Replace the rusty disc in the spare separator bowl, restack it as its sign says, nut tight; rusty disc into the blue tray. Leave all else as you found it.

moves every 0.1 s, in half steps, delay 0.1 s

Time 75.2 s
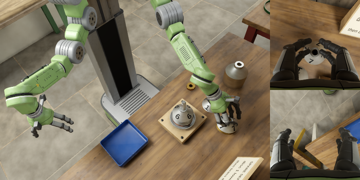C555 R386693346500600500599500511126t518426647i518574647m482574647r482426647e407653417 L574716357553577464444500417018t519518645i518483645m482479646r482522646e514644448

Lt500507501i500492501m500497500r500503500
L499492502t500508502i500490502m500494501r500505501
L499474502t500506501r500505500
L496454505
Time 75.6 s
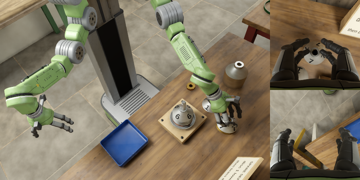C555 R386693346500600500599500511126t518426647i518574647m482574647r482426647e407653417 L574714357553577464444500417035t519525647i518475647m482474647r482526646e514643449

L480432508500496500500r500501500
L461418510500494500500
L441416511500494500500
L432420514500492500500
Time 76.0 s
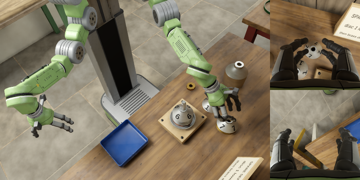C555 R386693346500600500599500511126t518426647i518574647m482574647r482426647e407653417 L567699358554577465446500416037t519527647i518473647m482473647r482527646e508644454

L428424513500492500500
L426424513500492500500
L423426514502492501500
L421432515502492501500
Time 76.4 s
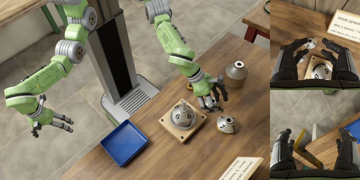C555 R386693346500600500599500511126t518426647i518574647m482574647r482426647e407653417 L551683361556577468451500413037t519527647i518473647m482473647r482527646e500641457

L413446514500494500500
L407466517500494500500
L409494517502492501500
L423522514502492501500
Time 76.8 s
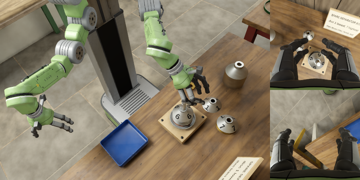C555 R386693346500600500599500511126t518426647i518574647m482574647r482426647e407653417 L532675364557577471455499411037t519527647i518473647m482473647r482527646e492640459

L451548508
L475562506500498500500
L492572506
L499576504
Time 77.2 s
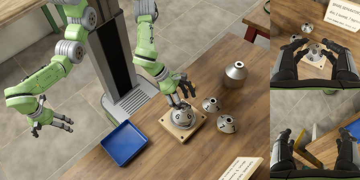C555 R386693346500600500599500511126t518426647i518574647m482574647r482426647e407653417 L525688365558577473457500410037t519527647i518473647m482473647r482527646e489645460

L501566504500500500500
L501544504
L499522502
hold
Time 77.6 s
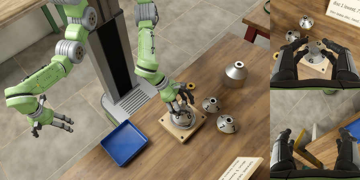C555 R386693346500600500599500511126t518426647i518574647m482574647r482426647e407653417 L525699365558577473458500409037t519527647i518473647m482473647r482527646e489649460

hold
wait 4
L501496503
hold
hold
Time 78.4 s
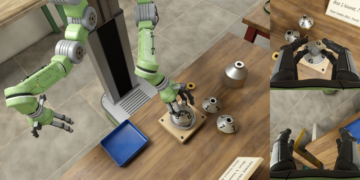C555 R386693346500600500599500511126t518426647i518574647m482574647r482426647e407653417 L525699365558577473457500410037t519527647i518473647m482473647r482527646e489649459

hold
L501500503t500495500i500506500m500507500r500495500
L501502503t500489500i500512500m500512500r500489500
Lt500489500r500489500
Lt500499499i500503498m500505498r500496499
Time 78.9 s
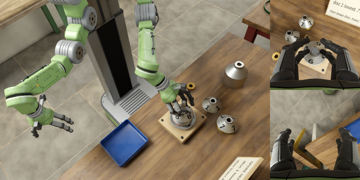C555 R386693346500600500599500511126t518426647i518574647m482574647r482426647e407653417 L525698365558577473457500410019t519517647i518482647m482477648r482523648e489649459

Lt500502499i500502498m500508496r500494497
Lt500502499
Li500501499m500507497
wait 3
L499494504
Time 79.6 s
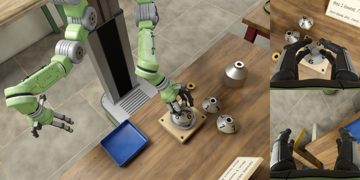C555 R386693346500600500599500511126t518426647i518574647m482574647r482426647e407653417 L526699365558577473457500410019t519519645i518484645m482478646r482523646e489649459

L499482504
L499456504
L499430502
L499408502
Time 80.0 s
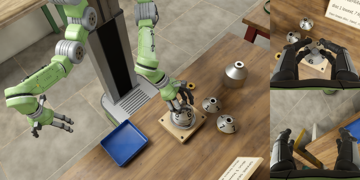C555 R386693346500600500599500511126t518426647i518574647m482574647r482426647e407653417 L525690365558577473457500410019t519519645i518484645m482479646r482522646e489646459

L503400503
L525410500500502500500
L553432495500504500500
L579472491500504500500
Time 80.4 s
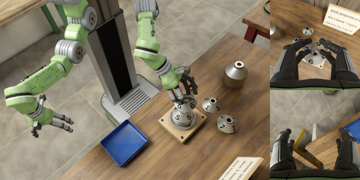C555 R385693346500600500599500511126t518426647i518574647m482574647r482426647e407653417 L531672364558577471456500410019t519519645i518484645m482479646r482522646e491639458

L595508488500506500500
L595536488500508500500
L588550490498508499500
L581562492498508499500
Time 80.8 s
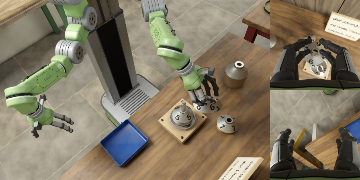C555 R386693346500600500599500511126t518426647i518574647m482574647r482426647e407653417 L550679361556577469451500413019t519519645i518484645m482479646r482522646e500640456

L577566491498508499500
L575570492498508499500
L575572492498508499500
L566580493498508499500
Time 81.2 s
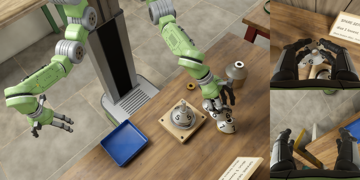C555 R386693346500600500599500511126t518426647i518574647m482574647r482426647e407653417 L567693358554577466447501415019t519519645i518484645m482479646r482522646e509642453

L553584495498506499500e532500479
L530578498498504499500e523500483
L510564501498504499500e513502487
Re500492500 L499548504e505506491
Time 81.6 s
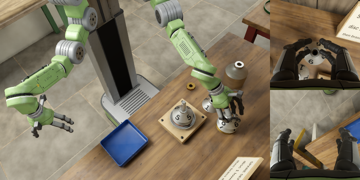C555 R386693346500600500599500511126t518426647i518574647m482574647r482426647e407653417 L574710357553577465444500417019t519519645i518484645m482479646r482522646e514643449

L499528504e504504493
L499514504
hold
hold
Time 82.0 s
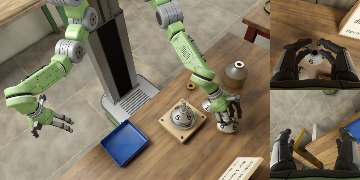C555 R386693346500600500599500511126t518426647i518574647m482574647r482426647e407652417 L574714357553576464444500417019t519519645i518484645m482479646r482522646e514643449

hold
hold
hold
L499500504
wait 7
L499498504t500501500i500498500m500504499r500497499
Lt500504500i500494501m500499500r500501500
L501494504t500507501i500490502m500495501r500504501
L501476504t500507501i500491502m500494501r500505501
L497452503500498500500
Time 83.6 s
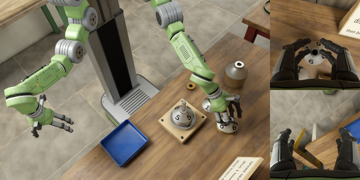C555 R386693346500600500599500511126t518426647i518574647m482574647r482426647e407652417 L574714357553577464444500417030t519524646i518478646m482477646r482524646e514643450

L479428505500496500500
L459418509500494500500
L439418513500494500500
L427420515500492500500
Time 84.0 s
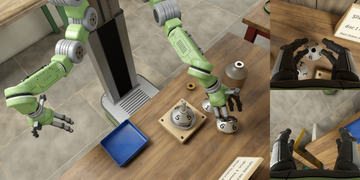C555 R386693346500600500599500511126t518426647i518574647m482574647r482426647e407652417 L568699358554576465446500416037t519527646i518474647m482473647r482527647e508642453

L423426516500492500500
L423428514500492500500
L421432515502492501500
L416436516502492501500
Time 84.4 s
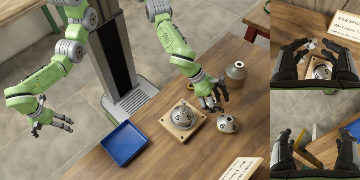C555 R386693346500600500599500511126t518426647i518574647m482574647r482426647e407652417 L552683361556576468451500413037t519527646i518474647m482473647r482527647e500639457

L407454517500492500500
L404476515500492500500
L414506515502492501500
L432532513502494501500
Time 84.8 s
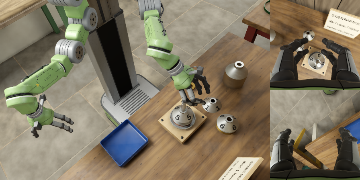C555 R386693346500600500599500511126t518426647i518574647m482574647r482426647e407652417 L533675364558576471455500411037t519527646i518474647m482473647r482527647e491638459

L461554510
L483566507
L496578505
L499584504
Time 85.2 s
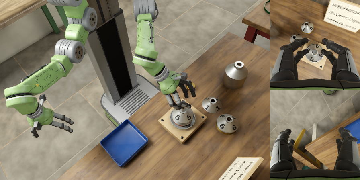C555 R386693346500600500599500511126t518426647i518574647m482574647r482426647e407652417 L525688365558577473457500410037t519527646i518474647m482473647r482527647e489644460

L499568504
L499546504
L499522502
hold
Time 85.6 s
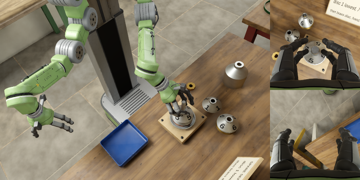C555 R386693346500600500599500511126t518426647i518574647m482574647r482426647e407652417 L525701365558577473457500410037t519527646i518474647m482473647r482527647e489648459

hold
hold
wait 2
L501496503
hold
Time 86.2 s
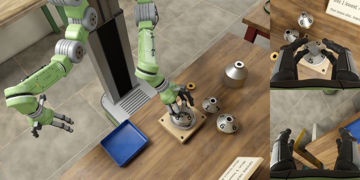C555 R386693346500600500599500511126t518426647i518574647m482574647r482426647e407652417 L525701365558577473457500410037t519527646i518474647m482473647r482527647e489648459

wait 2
L501500504500498500500t500495500i500506500m500506500r500494500
Lt500489500i500511500m500512500r500488500
L501500503t500488500i500511500r500488500
Lt500500499i500503499m500505498r500495498
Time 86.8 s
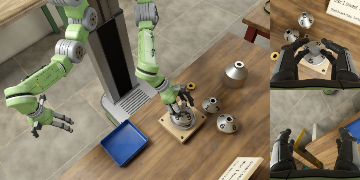C555 R386693346500600500599500511126t518426647i518574647m482574647r482426647e407652417 L525701365558577473458500409023t519520647i518480647m482477648r482523648e489648459

Lt500502499i500502498m500507497r500494497
Lm500507496r500494496
hold
hold
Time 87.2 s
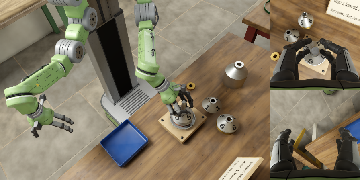C555 R386693346500600500599500511126t518426647i518574647m482574647r482426647e407652417 L526701365558577473458500409020t519520646i518484645m482478646r482522646e489648459

Lm500506498
hold
L499492504
L499478504
L501448503
L501420503
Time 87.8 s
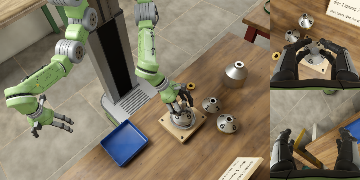C555 R386693346500600500599500511126t518426647i518574647m482574647r482426647e407652417 L525696365558577473458500409019t519520646i518484645m482479646r482521646e489646459

L499400504r500495499
L503396503
L525408500500502500500
L553432495500504500500
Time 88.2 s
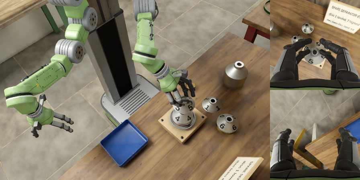C555 R386693346500600500599500511126t518426647i518574647m482574647r482426647e407652417 L527675365558577472457500410019t519520646i518484645m482479646r482521646e490639459

L577470491500506500500
L591506489500506500500
L595534488498508499500
L589546488498508499500
